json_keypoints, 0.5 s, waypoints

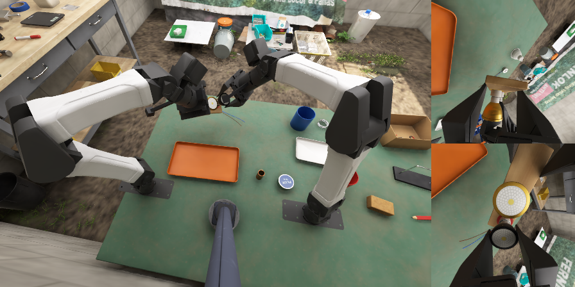R 384 63 960, 23 59 -78, 36 69 63, 48. L 327 185 969, 59 -13 -79, 79 30 54, 59. Camera -93 11 1430, 51 9 -85, 17 -99 0
{"right": {"points": [356.6, -6.9, 1053.6, 371.9, 39.9, 939.0, 396.1, 87.0, 981.7]}, "left": {"points": [255.5, 200.6, 1064.5, 357.8, 196.6, 990.4, 295.4, 172.8, 947.8]}}

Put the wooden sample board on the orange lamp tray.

{"right": {"points": [356.5, -6.0, 1054.2, 367.7, 37.4, 935.5, 401.2, 92.5, 987.7]}, "left": {"points": [255.3, 200.6, 1064.3, 355.6, 195.6, 988.6, 296.3, 173.0, 948.6]}}
